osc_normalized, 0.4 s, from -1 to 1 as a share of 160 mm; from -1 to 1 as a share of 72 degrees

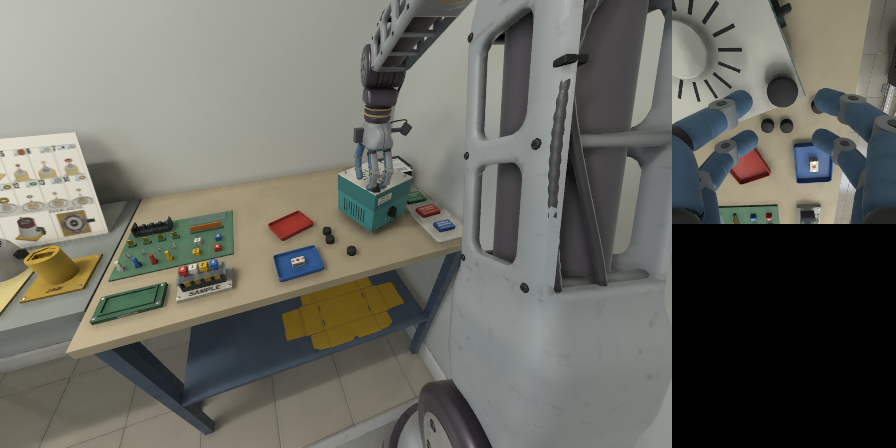R 838 -116 189, 0 0 -100, -100 3 0, 47, tips 19 -31 147, 18 31 147, -18 31 146, -18 -31 147. Base. Head -19 39. Camera 321 162 503, 74 -26 -63, -33 -94 0

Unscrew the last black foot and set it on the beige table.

[0.005, 0.003, -0.107, 0.000, 0.000, 0.000, 0.49, 0.000, 0.038, -0.009, 0.000, -0.048, -0.009, 0.000, -0.048, -0.009, 0.000, 0.053, -0.013, 0.000, 0.000, 0.000, 0.000, 0.000]
